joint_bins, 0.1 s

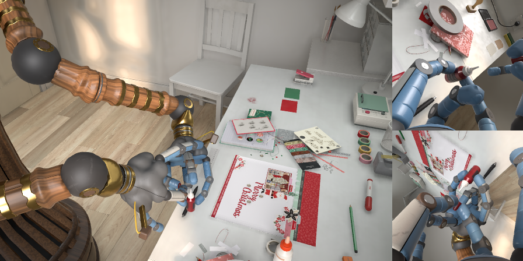R joints 48 54 -85 93 74 -49 -121, 789 -39 194, 35 68 -64, -91 42 -5, 2, tips 0 -12 178, 116 0 177, 0 10 178, -116 0 177. L joints -42 71 117 80 -19 -90 55, 804 5 106, 40 -77 -50, 23 -45 86, 97, tips 0 142 158, 19 0 178, 0 26 113, -19 0 178. Torso joints 401. Camera 1026 -573 794, -27 76 -59, 94 34 0

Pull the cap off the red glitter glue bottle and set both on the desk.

132 125 125 135 110 126 151 0 128 128 128 128 128 128 128 128 128 128 128 128 128 130 131 126 132 140 132 126 128 128 128 128 128 128 128 128 128 128 128 128 128
